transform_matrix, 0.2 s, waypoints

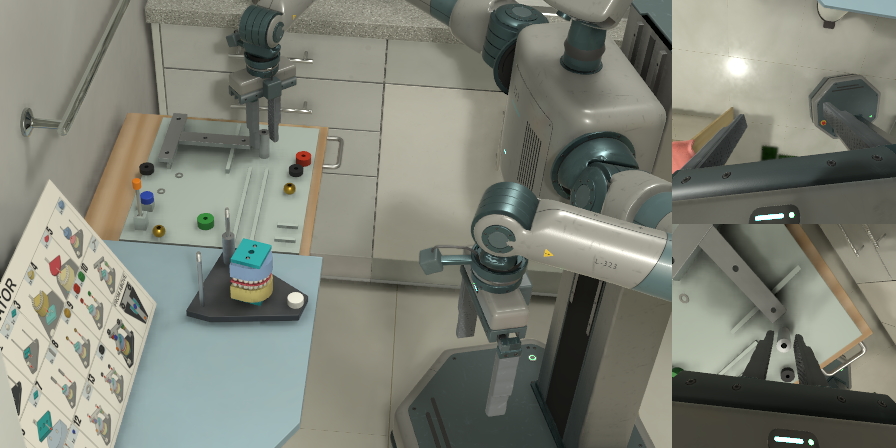R 527 -370 32, 0 0 -100, -91 -41 0, 34. L 355 486 254, 0 0 -100, 0 -100 0, 128. Base. Camera 757 1380 1319, -16 -74 -65, -98 19 3
right matrix: 0.407 -0.913 -0.004 0.527 -0.913 -0.407 -0.001 -0.370 -0.001 0.004 -1.000 0.032; gripper: 0.034
left matrix: 1.000 0.000 -0.002 0.355 0.000 -1.000 -0.001 0.486 -0.002 0.001 -1.000 0.254; gripper: 0.128
base: 0.000 0.000 0.000

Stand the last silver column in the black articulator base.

right matrix: 0.407 -0.913 -0.003 0.527 -0.913 -0.407 0.000 -0.370 -0.001 0.003 -1.000 0.032; gripper: 0.000
left matrix: 1.000 0.000 -0.001 0.355 0.000 -1.000 -0.001 0.486 -0.001 0.001 -1.000 0.254
base: 0.000 0.000 0.001
